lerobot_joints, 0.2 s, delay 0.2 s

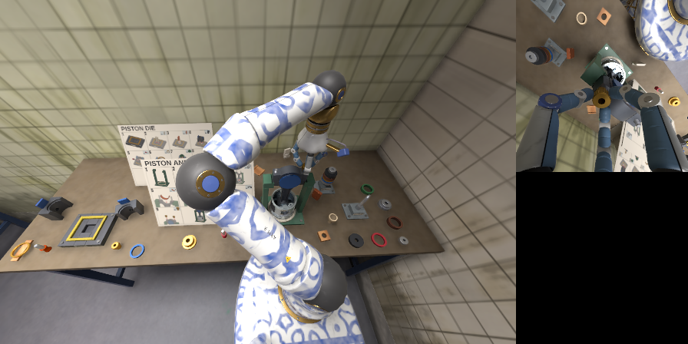R joints -66 51 -116 112 -137 -95 21, 382 -45 321, -2 -2 -100, -20 98 -1, 26, tips 0 -23 145, 20 8 145, -12 13 144. Torso joints 573. Base. Camera 16 145 752, 63 -5 -77, -8 -100 0
{"j1.pos": -65.7, "j2.pos": 50.9, "j3.pos": -116.4, "j4.pos": 111.8, "j5.pos": -137.0, "j6.pos": -94.7, "j7.pos": 20.7, "grip.pos": 18, "thumb_x.pos": 0.0, "thumb_y.pos": -22.8, "thumb_z.pos": 145.1, "index_x.pos": 20.5, "index_y.pos": 8.4, "index_z.pos": 145.5, "middle_x.pos": -12.1, "middle_y.pos": 12.6, "middle_z.pos": 143.6, "t1.pos": 572.7, "forward.pos": 0.0, "left.pos": 0.0, "turn_left.pos": 0.0}

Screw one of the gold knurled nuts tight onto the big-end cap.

{"j1.pos": -65.2, "j2.pos": 48.6, "j3.pos": -118.9, "j4.pos": 105.8, "j5.pos": -139.4, "j6.pos": -99.5, "j7.pos": 22.3, "grip.pos": 28, "thumb_x.pos": 0.0, "thumb_y.pos": -28.3, "thumb_z.pos": 146.0, "index_x.pos": 24.9, "index_y.pos": 13.8, "index_z.pos": 146.5, "middle_x.pos": -23.8, "middle_y.pos": 14.7, "middle_z.pos": 146.0, "t1.pos": 572.7, "forward.pos": 0.0, "left.pos": 0.0, "turn_left.pos": 0.0}
